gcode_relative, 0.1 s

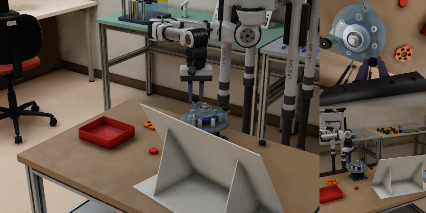R 611 -23 920, 0 0 -100, 55 -83 0, 25. Base. Camera 2000 778 1591, -75 -52 -40, -56 83 -1

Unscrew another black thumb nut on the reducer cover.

G91 G1 X0.0 Y0.0 Z0.0 A0.0 B0.0 C0.0 S39.0
